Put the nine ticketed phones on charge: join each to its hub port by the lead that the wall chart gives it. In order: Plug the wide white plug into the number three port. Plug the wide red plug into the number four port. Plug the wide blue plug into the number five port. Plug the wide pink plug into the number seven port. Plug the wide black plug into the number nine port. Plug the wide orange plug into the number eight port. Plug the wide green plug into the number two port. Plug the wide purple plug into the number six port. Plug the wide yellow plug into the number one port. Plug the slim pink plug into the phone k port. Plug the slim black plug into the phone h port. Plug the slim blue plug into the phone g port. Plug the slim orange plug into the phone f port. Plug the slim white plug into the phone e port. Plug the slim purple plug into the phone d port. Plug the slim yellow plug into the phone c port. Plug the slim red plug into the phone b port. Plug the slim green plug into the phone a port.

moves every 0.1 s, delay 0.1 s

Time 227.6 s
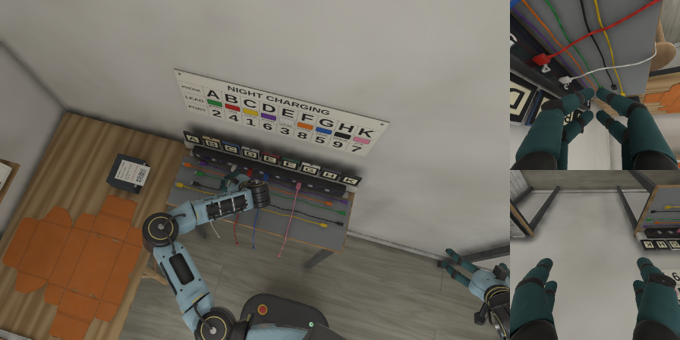C571 R636749271515582555404500527112t519434631i519566631m481566631r481434631e655759195 L472816347453579539441504419002t518509631i519491631m481490631r481510631e435750290

L460501508495476497500
L458506508496478497500
L457511509497481497500
L456519510498487498500
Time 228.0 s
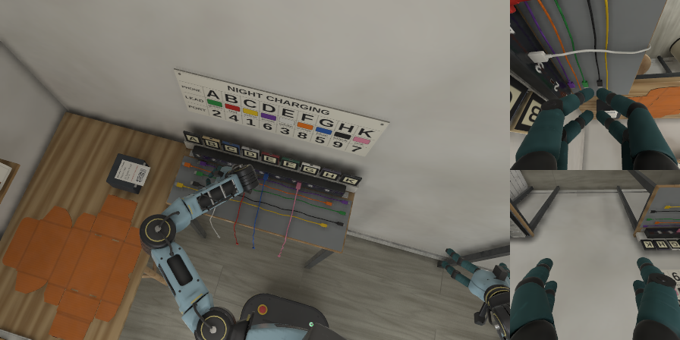C571 R636749271515582555404500527112t519434631i519566631m481566631r481434631e655759195 L460817349448583521464501407002t518509631i519491631m481490631r481510631e433750289

L457525510499492499500e496506497
L463525508
L472521506
L483513503
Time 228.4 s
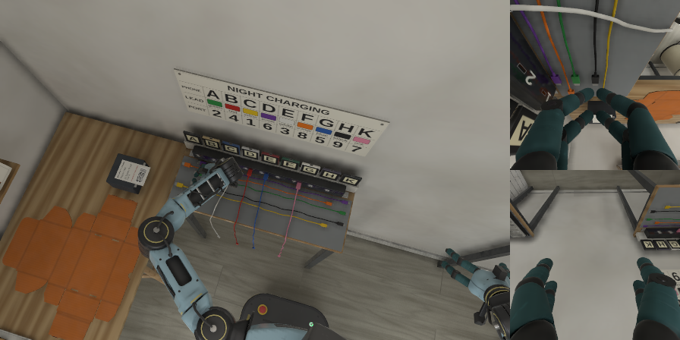C571 R636749271515582555404500527112t519434631i519566631m481566631r481434631e655759195 L447825353447584514473499404002t518509631i519491631m481490631r481510631e431752288

hold
hold
hold
hold
hold
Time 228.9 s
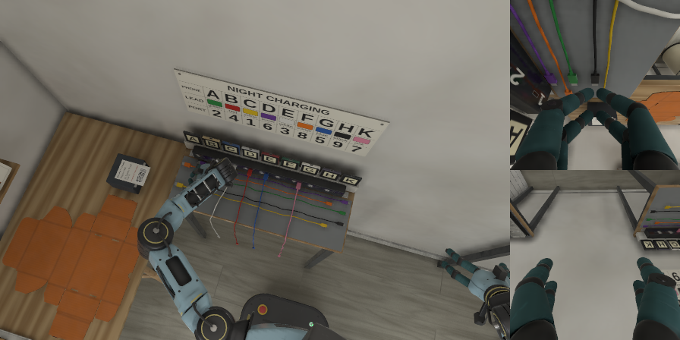C571 R636749271515582555404500527112t519434631i519566631m481566631r481434631e655759195 L444827353447584515473500404002t518509631i519491631m481490631r481510631e431753287

hold
hold
L501499498
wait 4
L499504499
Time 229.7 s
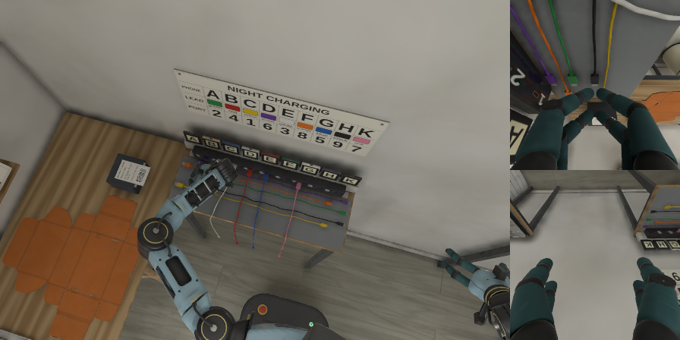C571 R636749271515582555404500527112t519434631i519566631m481566631r481434631e655759195 L444827353447584515473500404002t518509631i519491631m481490631r481510631e431753287

L499510499
L499518499500501500500
L500523500
L499522500
